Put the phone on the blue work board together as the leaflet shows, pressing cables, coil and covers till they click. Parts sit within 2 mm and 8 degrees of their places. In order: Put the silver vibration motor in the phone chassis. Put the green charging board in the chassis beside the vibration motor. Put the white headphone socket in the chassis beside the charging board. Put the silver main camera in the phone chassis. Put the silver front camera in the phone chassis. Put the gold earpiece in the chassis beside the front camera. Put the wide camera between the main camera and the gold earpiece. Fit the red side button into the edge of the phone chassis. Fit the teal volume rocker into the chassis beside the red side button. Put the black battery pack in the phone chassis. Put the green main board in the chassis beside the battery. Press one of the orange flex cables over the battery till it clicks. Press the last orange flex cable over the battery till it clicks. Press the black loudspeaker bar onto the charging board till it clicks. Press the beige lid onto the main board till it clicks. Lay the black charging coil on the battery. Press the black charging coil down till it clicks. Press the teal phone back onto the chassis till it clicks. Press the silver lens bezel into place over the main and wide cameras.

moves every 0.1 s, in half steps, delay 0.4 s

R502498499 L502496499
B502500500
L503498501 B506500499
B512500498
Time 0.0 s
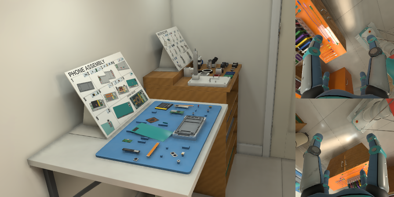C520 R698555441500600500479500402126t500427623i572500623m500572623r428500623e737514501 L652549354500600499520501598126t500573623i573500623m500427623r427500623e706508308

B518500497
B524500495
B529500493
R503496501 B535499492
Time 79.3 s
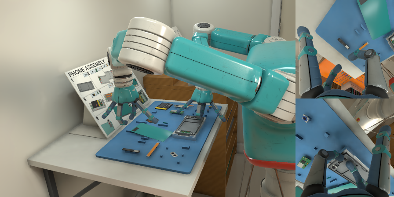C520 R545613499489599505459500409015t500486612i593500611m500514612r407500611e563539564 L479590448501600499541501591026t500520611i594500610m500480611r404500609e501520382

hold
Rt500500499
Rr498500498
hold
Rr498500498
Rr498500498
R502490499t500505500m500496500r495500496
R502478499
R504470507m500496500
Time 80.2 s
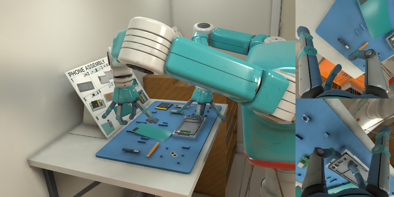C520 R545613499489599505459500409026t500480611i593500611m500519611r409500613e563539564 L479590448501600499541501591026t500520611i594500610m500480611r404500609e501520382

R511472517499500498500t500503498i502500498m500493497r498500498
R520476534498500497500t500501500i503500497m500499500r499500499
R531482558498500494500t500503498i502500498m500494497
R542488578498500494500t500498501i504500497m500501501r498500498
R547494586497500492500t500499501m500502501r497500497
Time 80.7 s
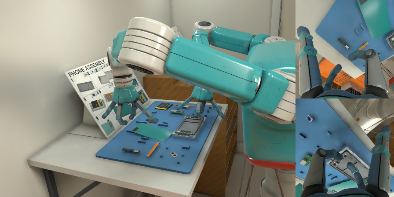C520 R545610499489599505459500409018t500485611i593500611m500516611r405500610e565537565 L479590448501600499541501591026t500520611i594500610m500480611r404500609e501520382

R547500586497500492500m500503502
R545506583497500492500e602500557
R540512574498500494500
R532518556497500495500
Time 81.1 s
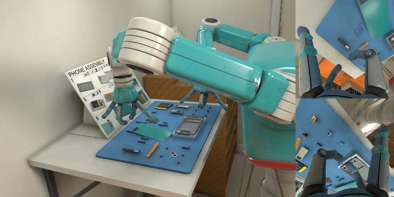C520 R551606511493600503459500409012t500487609i593500612m500512609r406500611e576536576 L479590448501600499541501591026t500520611i594500610m500480611r404500609e501520382

R520522534
R509522518 L502498499
R503516505
R502510499
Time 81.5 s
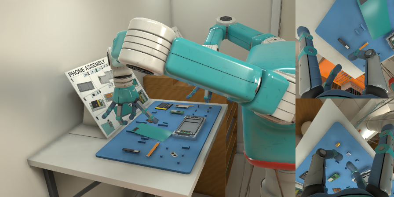C520 R561608529498600501459500409016t500485611i596500609m500514611r406500610e597536589 L479591448501600499541501591026t500520611i594500610m500480611r404500609e501521382

R502506499
R500504500
hold
hold
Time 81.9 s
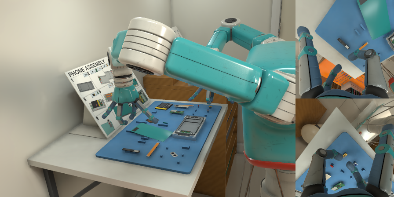C520 R563613534499600500459500409016t500485611i596500608m500514611r406500610e603539592 L479590448501600499541501591026t500520611i594500610m500480611r404500609e501521382

hold
R502502499
R502506499
R502508499502502499500
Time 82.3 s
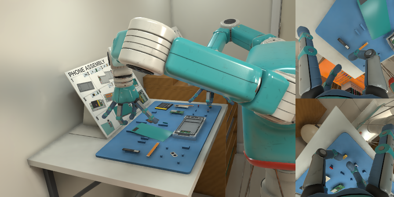C520 R563614534499600500459500409016t500485611i596500608m500514611r406500610e602540592 L479590448501600499541501591026t500520611i594500610m500480611r404500609e501521382

R502508499
R502506499500500500500
R502504499
hold
hold
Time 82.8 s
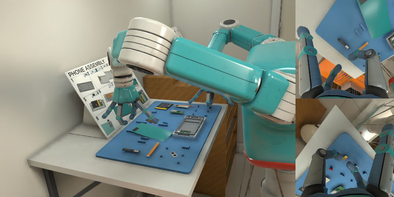C520 R563616534500600501458500409016t500485611i596500608m500514611r406500610e601541592 L479590448501600499541501591026t500520611i594500610m500480611r404500609e501521382

hold
Rt500505500m500495500r498500498
hold
Rt500505500m500495500
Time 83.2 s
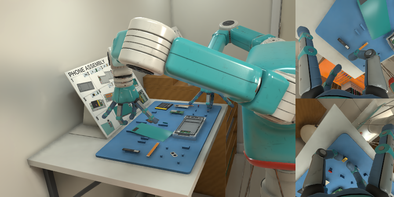C520 R563617534500600501458500409016t500485611i596500608m500514611r406500610e601542592 L479590448501600499541501591026t500520611i594500610m500480611r404500609e501521382

Rt500505500m500495500
Rt500505500m500495500
Rt500505500m500495500
Rm500497500
Rt500501498i498500501m500497497r498500499
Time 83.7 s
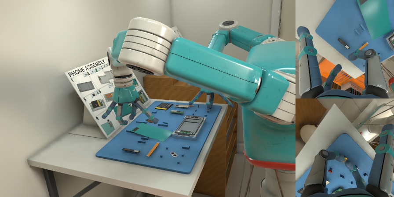C520 R563617534500600501458500409007t500490611i596500608m500510611r406500611e601542592 L479590448501600499541501591026t500520611i594500610m500480611r404500609e501521382

Ri497500502r500500499
R500500500i496500503r501500500
Rm500498498r502500502
hold
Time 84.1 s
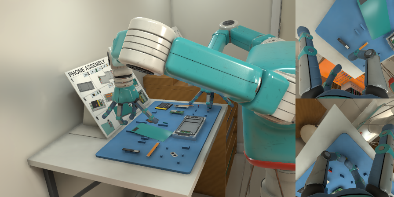C520 R563617534500600501458500409002t500493612i596500609m500508613r406500611e601542592 L479590448501600499541501591026t500520611i594500610m500480611r404500609e501521382

Ri498500502r502500502
R502492499
R502484499t500502499i498500502r500500499
R502474499r501500500
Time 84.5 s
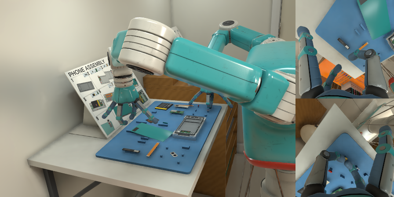C520 R563617534500600501458500409002t500492611i592500611m500508611r407500611e601542592 L479590448501600499541501591026t500520611i594500610m500480611r404500609e501521382

R501466497
R492464484
R477468462
R461476442
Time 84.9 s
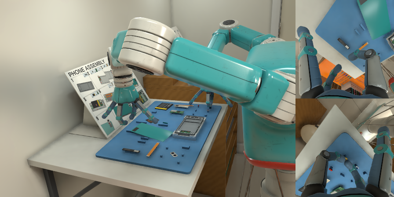C520 R563615534500600501458500409002t500492611i591500613m500508611r409500613e601541592 L479590448501600499541501591026t500520611i594500610m500480611r404500609e501521382

R450484425e402488450
R444490412
R445496409
R449504419
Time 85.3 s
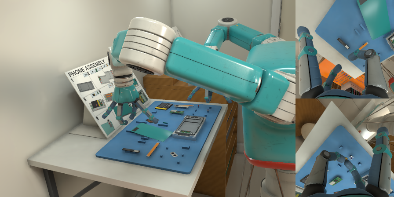C520 R560609529500600501458500409002t500492611i590500614m500508611r410500613e598538590 L479590448501600499541501591026t500520611i594500610m500480611r404500609e501521382

R457508432
R470510451
R483512471
R493514486
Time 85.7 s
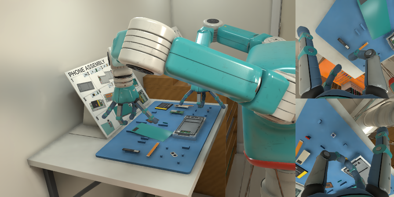C520 R548608510500600501458501409002t500492611i590500614m500508611r410500613e576537577 L479591448501600499541501591026t500520611i594500610m500480611r404500609e501520382

R499512496
R500508500
hold
R502500499
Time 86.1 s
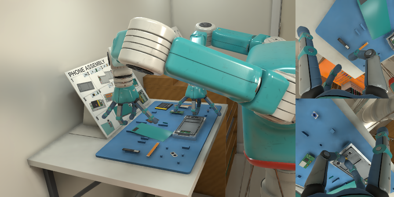C520 R542611501500600501458500409002t500492611i590500614m500508611r410500613e566539567 L479590448501600499541501591026t500520611i594500610m500480611r404500609e501520382

hold
hold
hold
R502500499500498500500
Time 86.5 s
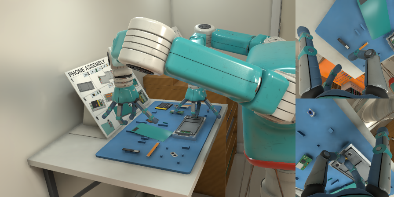C520 R542613500500600500458500409002t500492611i590500614m500508611r410500613e565541567 L479590448501600499541501591026t500520611i594500610m500480611r404500609e501520382

R502502499
hold
R502500499
hold
hold
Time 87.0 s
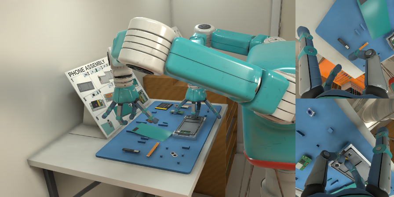C520 R542613500500600500459500409002t500492611i590500614m500508611r410500613e565541567 L479590448501600499541501591026t500520611i594500610m500480611r404500609e501520382

hold
hold
R501496502
hold
R502496499
